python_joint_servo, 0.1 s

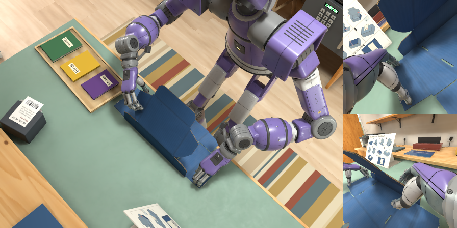R joints 17 32 1 118 73 -62 0, 399 -137 854, -11 63 -77, 93 34 15, 52, tips 15 14 124, 21 81 125, 4 80 125, -13 79 122. L joints 15 42 -21 123 12 -59 33, 395 204 750, 3 -1 -100, -99 14 -3, 94, tips 14 11 123, 20 -97 127, 4 -100 124, -13 -103 122. Torso joints 429. Base. Camera 961 435 2167, -40 -30 -87, -70 71 7
right.servo_j([0.289, 0.556, 0.026, 2.066, 1.281, -1.083, -0.005])
right.gripper.move(0.052)
right.move_thumb(0.015, 0.014, 0.124)
right.move_index(0.021, 0.081, 0.125)
right.move_middle(0.004, 0.080, 0.125)
right.move_ring(-0.013, 0.079, 0.122)
left.servo_j([0.263, 0.727, -0.373, 2.143, 0.216, -1.028, 0.583])
left.gripper.move(0.094)
left.move_thumb(0.014, 0.011, 0.123)
left.move_index(0.020, -0.097, 0.127)
left.move_middle(0.004, -0.100, 0.124)
left.move_ring(-0.013, -0.103, 0.122)
torso.move(0.429)
base.move(0.000, 0.000, 0.000)

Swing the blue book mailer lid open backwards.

right.servo_j([0.312, 0.592, 0.000, 2.037, 1.345, -1.101, -0.174])
right.gripper.move(0.051)
right.move_thumb(0.015, 0.013, 0.124)
right.move_index(0.021, 0.080, 0.125)
right.move_middle(0.003, 0.080, 0.126)
right.move_ring(-0.013, 0.081, 0.122)
left.servo_j([0.264, 0.719, -0.385, 2.110, 0.217, -1.016, 0.577])
left.gripper.move(0.080)
left.move_thumb(0.015, 0.007, 0.124)
left.move_index(0.021, -0.100, 0.126)
left.move_middle(0.004, -0.101, 0.125)
